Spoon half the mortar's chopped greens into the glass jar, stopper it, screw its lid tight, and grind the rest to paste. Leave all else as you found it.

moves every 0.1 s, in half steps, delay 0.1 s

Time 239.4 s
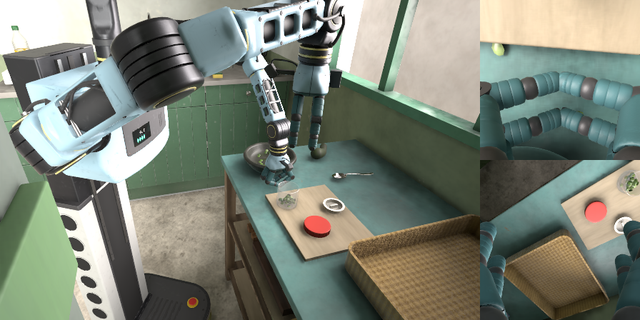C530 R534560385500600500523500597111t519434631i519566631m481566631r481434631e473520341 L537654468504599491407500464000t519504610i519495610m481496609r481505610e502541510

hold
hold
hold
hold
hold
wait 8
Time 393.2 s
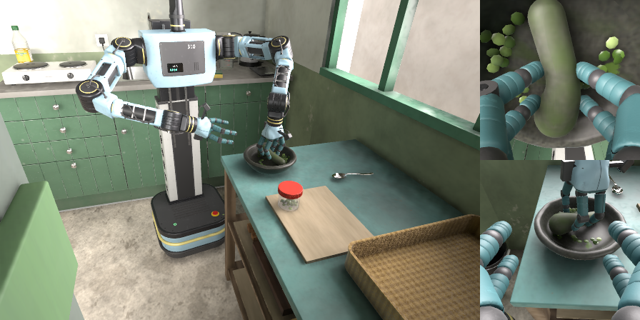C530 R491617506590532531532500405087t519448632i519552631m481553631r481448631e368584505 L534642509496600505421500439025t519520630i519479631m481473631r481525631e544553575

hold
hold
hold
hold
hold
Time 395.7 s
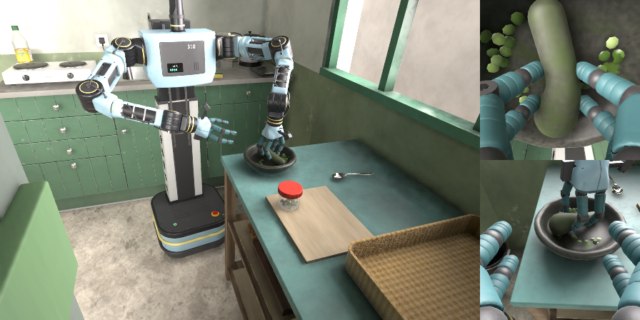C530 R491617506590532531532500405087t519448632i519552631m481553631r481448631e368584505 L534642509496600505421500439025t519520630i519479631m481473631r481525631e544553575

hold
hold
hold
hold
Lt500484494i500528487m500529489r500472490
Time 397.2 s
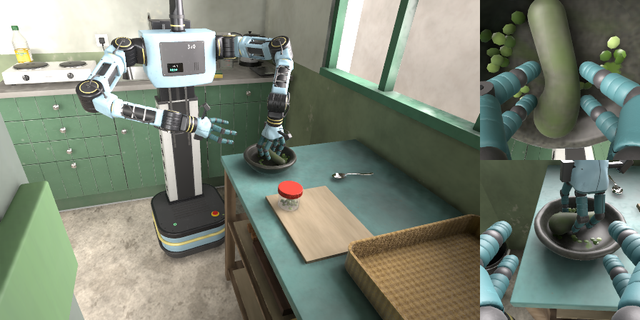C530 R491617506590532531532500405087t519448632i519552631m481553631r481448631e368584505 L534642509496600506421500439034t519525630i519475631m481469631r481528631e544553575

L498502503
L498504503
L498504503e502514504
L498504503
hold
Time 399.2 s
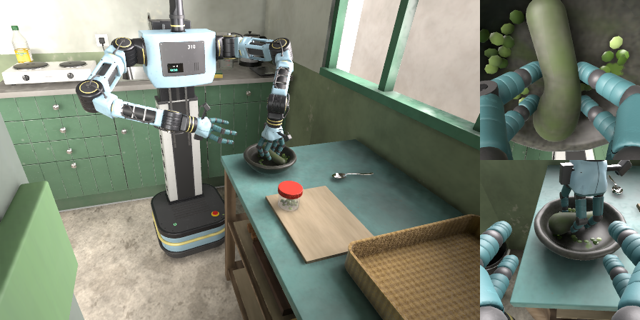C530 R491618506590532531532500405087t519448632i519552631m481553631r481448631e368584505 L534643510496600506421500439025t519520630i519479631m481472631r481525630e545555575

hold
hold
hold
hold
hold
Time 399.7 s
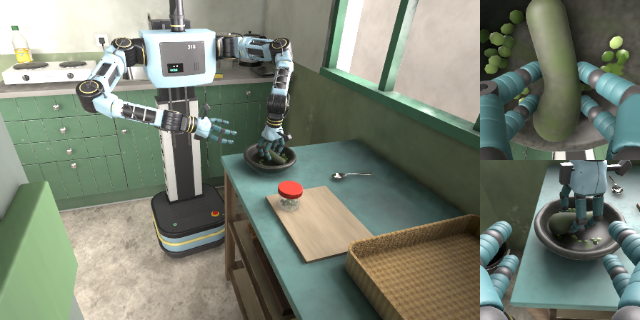C530 R491618506590532531532500405087t519448632i519552631m481553631r481448631e368584505 L534643510496600506421500439025t519520630i519479631m481472631r481525630e545555575

hold
hold
hold
hold
hold
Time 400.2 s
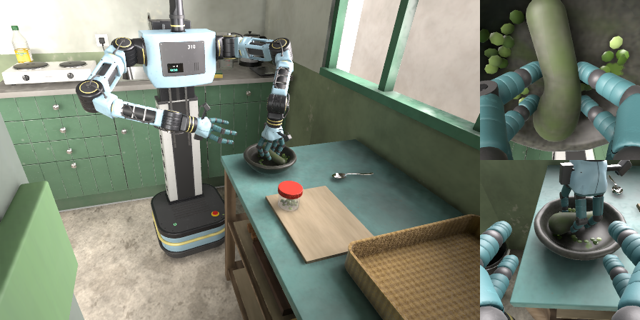C530 R491618506590532531532500405087t519448632i519552631m481553631r481448631e368584505 L534643510496600506421500439025t519520630i519479631m481472631r481525630e545555575

hold
hold
L499476502
L499452502
L499418502497506501500
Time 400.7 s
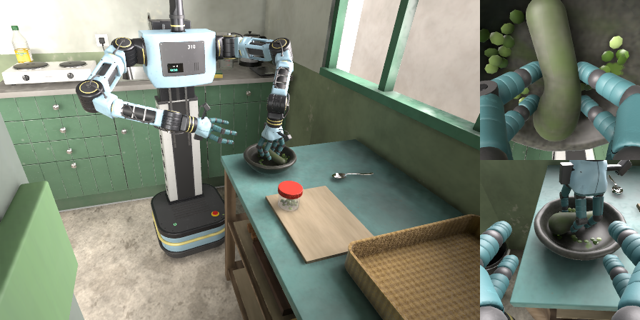C530 R491618505590532531532500405087t519448632i519552631m481553631r481448631e368584505 L534641510496600506421500439025t519520630i519479631m481472631r481525630e545553576

L499390502499514502500
L499374502500524500500e504450517
L499374502500536500500e501450514
L500402500498560499500e500466512
L501434503496586500500e501478510
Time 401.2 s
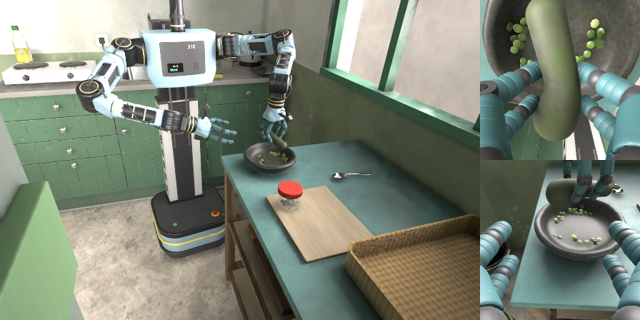C530 R491617506590532531532500405087t519448632i519552631m481553631r481448631e368584505 L534619510497600505412499453025t519520630i519479631m481472631r481525630e547544581

L502458504494602499500e504492509
L503468502491610499500e506494513
L504472505493610500500e506498513
L504474505494612499500t499471485i500546468m500549470r500455473e506498513
L500482504496612500500e505504508
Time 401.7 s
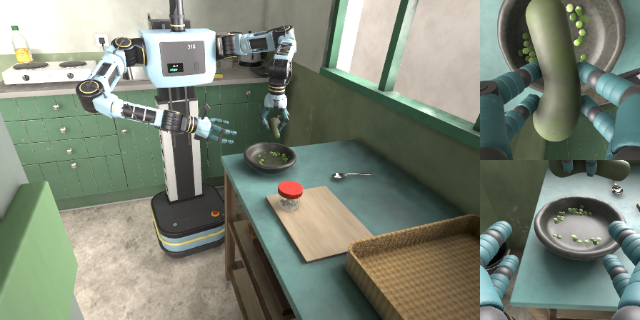C530 R491618506590532531532500405087t519448632i519552631m481553631r481448631e368584505 L535611510499600501404499527025t519520630i519479631m481472631r481525630e549542585

L499488502498612499500e502506501
L499494502500610500500e500510496
L499496502500610500500
L499496502500610500500
L498496503499612497500e499504497
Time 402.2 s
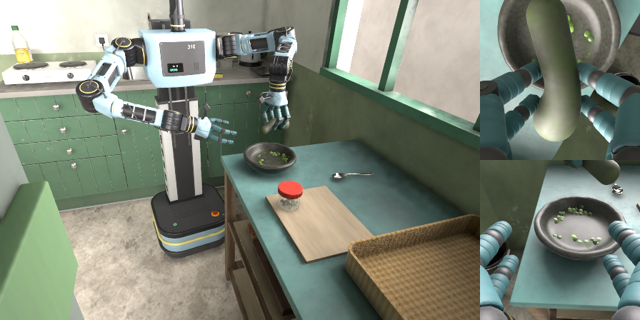C530 R491618505590532531532500405087t519448632i519552631m481553631r481448631e368584505 L536610510499600499455500589025t518520630i519479631m481472631r481525630e550544585

L498496503499612497500
L497496501499612497500
L497496501501610498500e497502493
L497496501501604498500
L496496502500574500500
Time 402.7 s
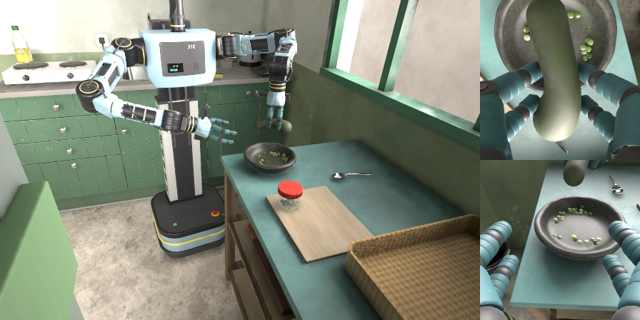C530 R491618506590532531532500405087t519448632i519552631m481553631r481448631e368584505 L536610510500600500536500593025t518520630i519479631m481472631r481525630e550545585

L498496503500540500500
L498496503
hold
hold
hold
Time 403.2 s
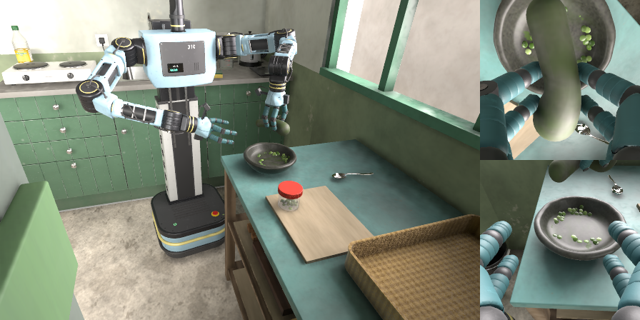C530 R491618506590532531532500405087t519448632i519552631m481553631r481448631e368584505 L536610510500600500558500582025t518520630i519479631m481472631r481525630e550545585

Lt500472486
hold
hold
L498496503
hold
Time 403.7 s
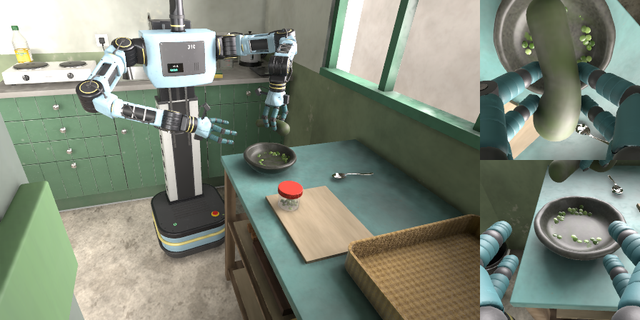C530 R491618506590532531532500405087t519448632i519552631m481553631r481448631e368584505 L536610510500600500558500582025t519520630i519479631m481472631r481525630e550545585

hold
hold
L496496502498506499500
L497496501498538499500
L497496501500574500500
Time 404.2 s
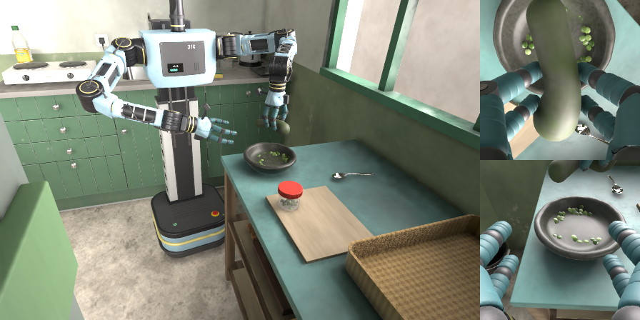C530 R491618506590532531532500405087t519448632i519552631m481553631r481448631e368584505 L535610510500600499560500580025t519520630i519479631m481472631r481525630e550545586

L497496501501600498500e496502491
L497496501501610498500
L497496501499612497500
L497496501498612499500
L499496502500610500500e499504497
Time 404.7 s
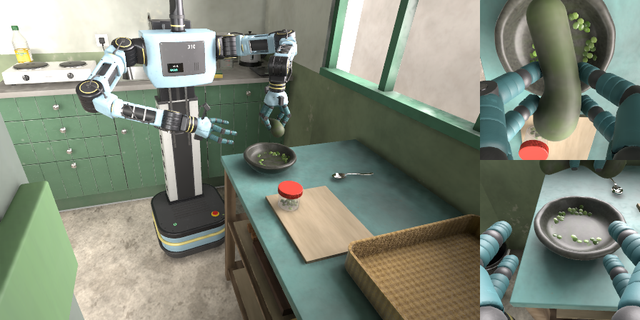C530 R491618506590532531532500405087t519448632i519552631m481553631r481448631e368584505 L535610510500600500599500510025t519520630i519479631m481472631r481525630e550547585

L498496503502608497500
L496496502510598487500
L493494503517586475500
L493494503524576465500e470480453
L492494505526572462500
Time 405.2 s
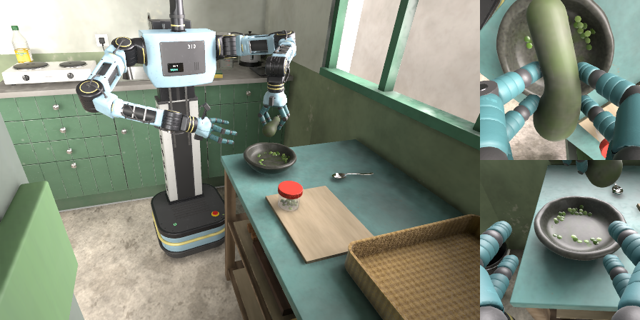C530 R491618506590532531532500405087t519448632i519552631m481553631r481448631e368584505 L535610510509599505585494447025t519520630i519479631m481472631r481525630e548546581

L494494506525570459500
L494492506524572461500
L493494507524572461500
L493494507524572461500e476484474
L493496507524570461500e478480479
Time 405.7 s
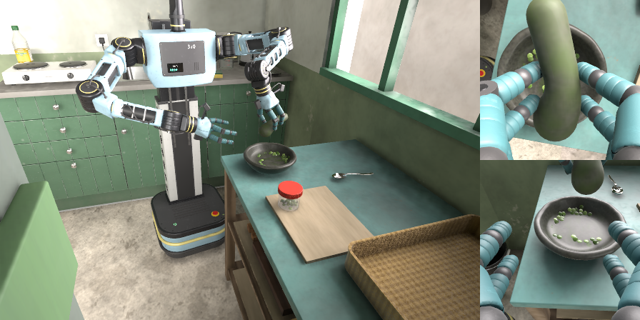C530 R491618506590532531532500405087t519448632i519552631m481553631r481448631e368584505 L535610511542590509542489410025t519520630i519479631m481472631r481525630e542542574

L493496507524570461500e480480483
L494500506515566460500e486484489
L492504505506564459500e491486495
L492508502495560459500
L490510501486558461500
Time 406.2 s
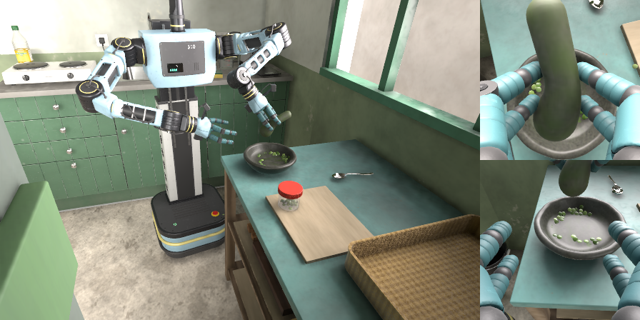C530 R491618505590532531532500405087t519448632i519552631m481553631r481448631e368584505 L535610511569571487486495401025t519520630i519479631m481472631r481525630e540538573

L489512498481556462500e509508508
L489514498480554464500e519530512
L490510501485538474500e520530513
Lt500472487i499546467m499549469r499455473
hold
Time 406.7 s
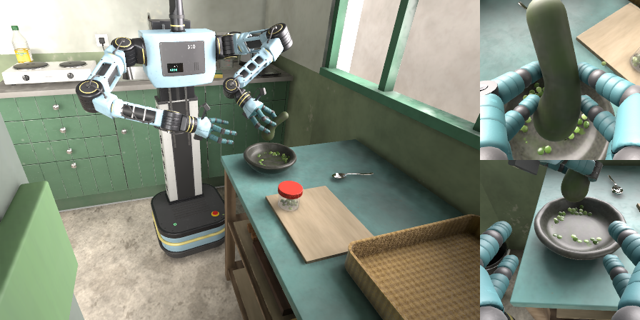C530 R491618506590532531532500405087t519448632i519552631m481553631r481448631e368584505 L534612510574551456453491412025t519520630i519479631m481472631r481525630e542542575

L499498502
hold
hold
hold
hold
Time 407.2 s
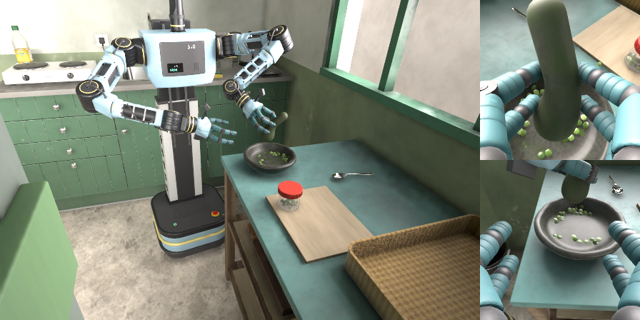C530 R491618505590532531532500405087t519448632i519552631m481553631r481448631e368584505 L534613510574551455453491412025t519520630i519479631m481472631r481525630e543542575

L501496503
hold
hold
hold
L497504501493520489500e513526510
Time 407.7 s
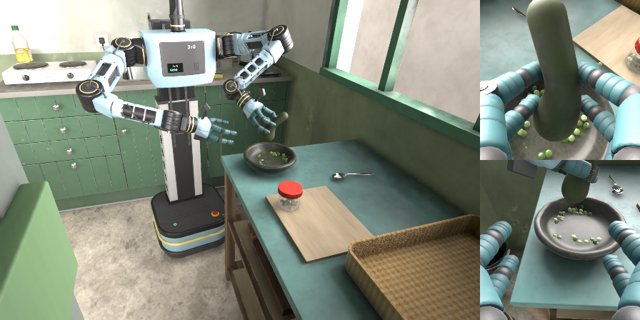C530 R491618506590532531532500405087t519448632i519552631m481553631r481448631e368584505 L534613510574551455453491412025t519520630i519479631m481472631r481525630e543542575

L496510500485540474500e528550527
L496516500480552464500e537566539
L496518500478556463500e539574552
L497522498478554463500e536568553
L494528499480548467500e527566552
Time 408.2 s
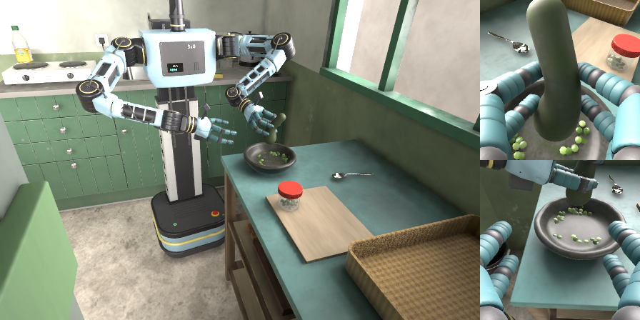C530 R491618506590532531532500405087t519448632i519552631m481553631r481448631e368584505 L534615508565531430428494431025t519520630i519479631m481472631r481525630e549555583

L495542497486534477500e512566531
L494556494e502562513
L497568493e492568502
L498568492i499545468m499548470r499455473e490572505
L498550496i499545468m499548470r499455473
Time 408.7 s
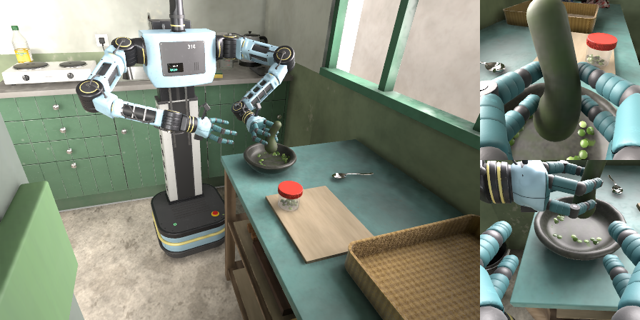C530 R491618505590532531532500405087t519448632i519552631m481553631r481448631e368584505 L533626506554517417416499445025t519520630i519479631m481472631r481525630e550569587

L497526501i499545468m499548470r499455473
Li499545468m499548470r499455473
Li499545467m499548469r499455472
Li499545467m499548469r499455472
L499498502501500498500i499545468m499548470r499455473
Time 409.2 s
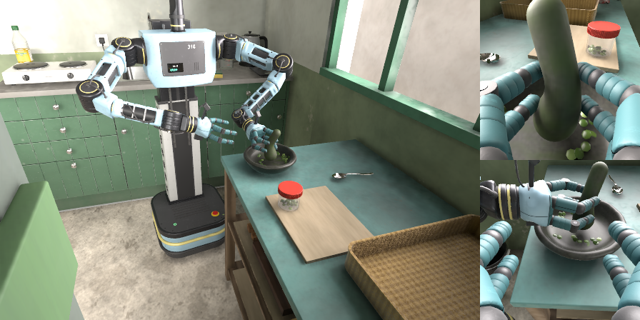C530 R491618506590532531532500405087t519448632i519552631m481553631r481448631e368584505 L533631506553517417416499446025t519520630i519479630m481473631r481525630e550572587

Li499545468m499548470r499455473
Li499545468m499548470r499455473
Li499545468m499548470r499455473
Li499545468m499548470r499455473
L497496501i499545468m499548470r499455473
